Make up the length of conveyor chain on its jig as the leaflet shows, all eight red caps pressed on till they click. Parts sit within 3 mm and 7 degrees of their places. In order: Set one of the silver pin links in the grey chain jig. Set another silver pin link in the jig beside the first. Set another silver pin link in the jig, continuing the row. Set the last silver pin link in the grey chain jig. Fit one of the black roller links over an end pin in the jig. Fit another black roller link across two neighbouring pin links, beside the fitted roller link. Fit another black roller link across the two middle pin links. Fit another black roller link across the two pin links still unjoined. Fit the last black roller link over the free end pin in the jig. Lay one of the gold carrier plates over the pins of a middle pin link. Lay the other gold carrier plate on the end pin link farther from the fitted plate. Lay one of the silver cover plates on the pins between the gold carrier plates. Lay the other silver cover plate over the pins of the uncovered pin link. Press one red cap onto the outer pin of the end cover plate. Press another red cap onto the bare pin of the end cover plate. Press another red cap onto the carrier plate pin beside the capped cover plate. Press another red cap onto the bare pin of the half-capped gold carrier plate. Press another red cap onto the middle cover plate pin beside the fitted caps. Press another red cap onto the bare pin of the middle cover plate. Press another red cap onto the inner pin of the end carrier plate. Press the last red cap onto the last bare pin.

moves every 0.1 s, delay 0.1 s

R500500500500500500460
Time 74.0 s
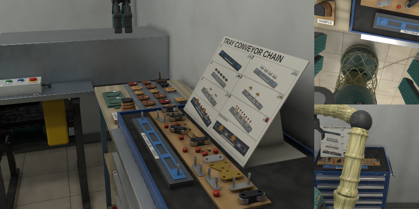C521 R473534503500600501517501401112e415470398

R500500499500500500460
R502500498500500500460
R504499494500500500460
R508499489500500500460
R512500484500499500470
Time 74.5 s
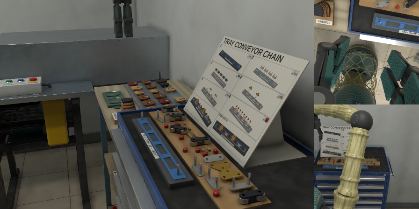C521 R474534501500600501517501401057e415470397

R515500479
R519500474500499500500e506506481
R522500469e508508478
R527500463500499500500e508509476
R531499458500498500500e508510475
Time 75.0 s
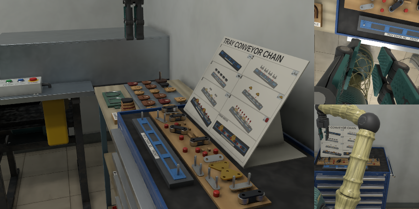C521 R485534487500600501519501402030e418473388

R533499455e508511474
R535500451499498500500e509512473
R537500448499498500500e509514474
R540500447499498500500e509515475
R540500446499498499500e510516476
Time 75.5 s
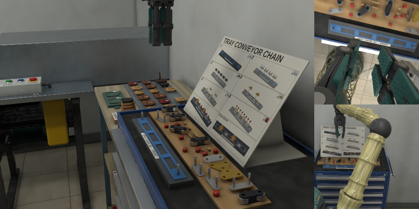C521 R504534461500600501522501402030e423479374

R540499445500498499500e510516478
R539503446500498500500e510516481
R538508448499498500500e511517483
R536520452e513519483
R534532455499498499500e513521482
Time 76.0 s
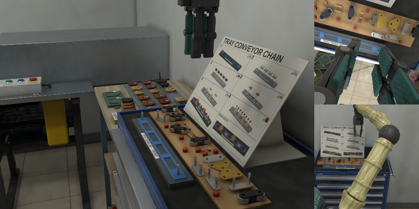C521 R526537431499600501526501403030e429489362

R531545458e514524481
R527555463e514526481
R524562468500499500500e514526483
R520562474e514525485
R515555480499499499500e512522488
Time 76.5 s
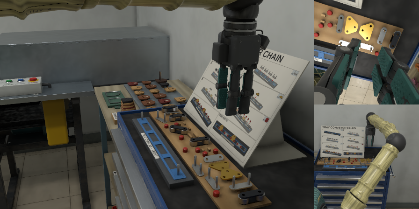C521 R542565410499600501528501404030e437502352

R511545485e509519491
R508532490
R504520494
R502509498
R500503500
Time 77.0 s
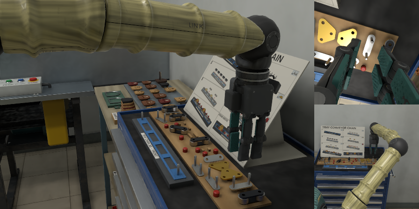C521 R547585403500600500529500404030e442511348

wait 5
R499499501
hold
hold
R500500501500499500490
R500503500
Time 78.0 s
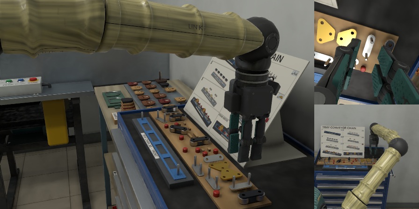C521 R547585404500600500529500404030e442511348

R499507499500500500500
R498512498
R499515497
R499517497
R499519498
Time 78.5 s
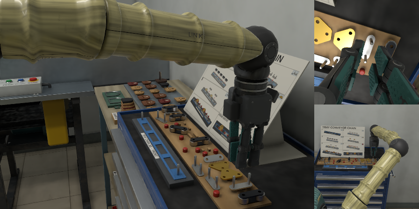C521 R546590403500600500529500404020e442513347

R499518499e502508494
R499515499
R500512500
R500509501
R500505501
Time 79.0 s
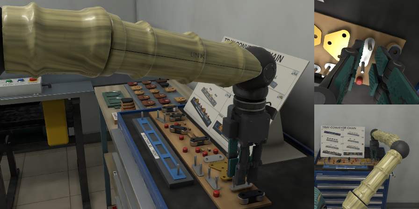C521 R546599402500600500529500404020e444516345

R499503501
hold
hold
R500499500500501499480
hold
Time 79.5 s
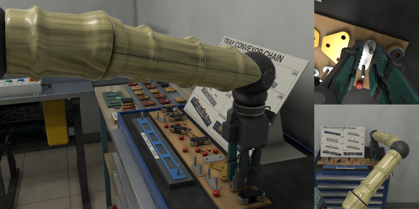C521 R546601402500600500529500404020e444516345

R499499500500500500500
R499500501
hold
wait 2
R499494501
R498488502500502500500
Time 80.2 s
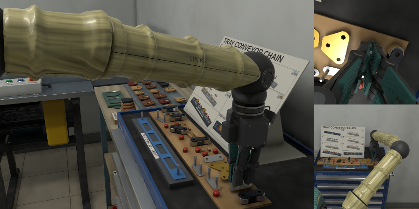C521 R546601402501600500528500404005e444516345

R494479505500507500500
R488475508500513500500e490486501
R481480512500522500500e487483500
R475489515500529500500e486480502
R469495520500536500500e484475506
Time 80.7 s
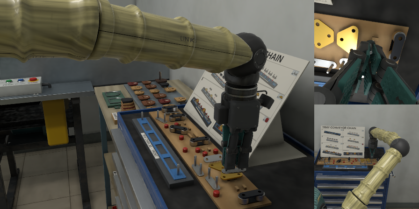C521 R541591405501600500509500400005e439510345

R465498523500541500500e482472510
R462498525500545500500e480469514
R461499525500546501500e479468517
R463500523501544501500e480469520
R467502521501539500500e481472521
